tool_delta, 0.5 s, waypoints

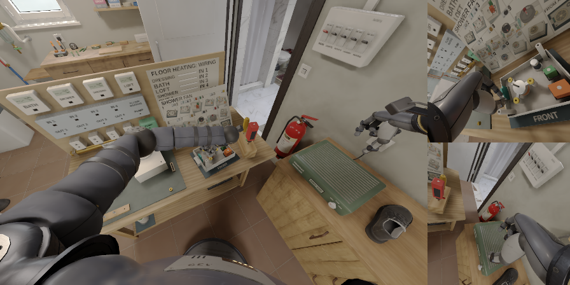R 454 330 283, 0 100 0, 28 0 96, 37, tips 15 11 124, 15 82 126, 6 44 74, -10 40 66, -22 39 60. L -25 597 438, -13 98 -12, 69 0 -72, 0, tips 15 -37 124, 16 -58 125, 6 -43 71, -10 -41 63, -21 -39 57. Base. Head 8 50. Camera 717, 0 77 64, 100 0 0

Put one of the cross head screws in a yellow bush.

R500499500500500500501t500500500i500501500m500500499r500500500l500500500 L508504503500501501501t500498500i501503499m500500500r500501500l500500500 B500500500
